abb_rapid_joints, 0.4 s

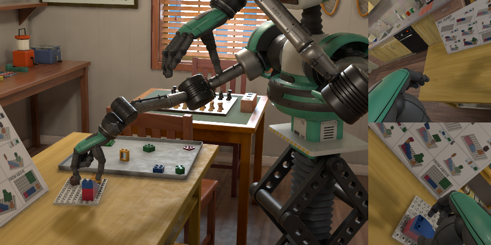R joints 61 10 -58 59 19 -73 59, 655 -78 75, 0 -2 -100, 96 -28 0, 26, tips 15 19 124, 15 75 125, 6 45 69, -10 41 60, -22 40 55. L joints 85 62 -40 109 75 -104 36, 460 291 440, 0 0 -100, -100 0 0, 96, tips 15 12 123, 21 -106 124, 4 -106 125, -13 -107 122, -28 -104 102. Torso joints 328. Base. Camera 806 1405 637, -27 -93 -26, -96 28 2
T_ROB_R: MoveAbsJ [61.2,10.1,-58.2,59.1,18.8,-73.3,59.1], vmax, fine, tool0;
T_ROB_R: g_MoveTo 26.0;
T_ROB_R: Set_thumb [15.1,18.6,123.8];
T_ROB_R: Set_index [14.6,74.6,125.3];
T_ROB_R: Set_middle [6.4,44.6,68.9];
T_ROB_R: Set_ring [-10.2,41.3,60.4];
T_ROB_R: Set_little [-22.0,40.2,55.1];
T_ROB_L: MoveAbsJ [85.4,62.4,-40.4,108.8,74.5,-104.0,36.1], vmax, fine, tool0;
T_ROB_L: g_MoveTo 96.0;
T_ROB_L: Set_thumb [15.1,12.0,123.1];
T_ROB_L: Set_index [21.1,-105.7,124.2];
T_ROB_L: Set_middle [4.0,-106.2,125.3];
T_ROB_L: Set_ring [-12.5,-106.9,121.5];
T_ROB_L: Set_little [-28.1,-104.4,102.2];
Set_torso [328.1];
Set_base [0.0,0.0,0.0];

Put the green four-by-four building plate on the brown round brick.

T_ROB_R: MoveAbsJ [63.0,11.0,-58.8,60.9,20.6,-75.5,59.0], vmax, fine, tool0;
T_ROB_R: g_MoveTo 25.8;
T_ROB_R: Set_thumb [15.1,18.9,123.9];
T_ROB_R: Set_index [14.7,75.2,125.3];
T_ROB_R: Set_middle [6.3,44.4,73.0];
T_ROB_R: Set_ring [-10.1,40.2,66.1];
T_ROB_R: Set_little [-21.2,39.4,58.7];
T_ROB_L: MoveAbsJ [85.3,62.4,-40.4,108.8,74.5,-103.9,36.1], vmax, fine, tool0;
Set_base [0.1,0.1,0.0];
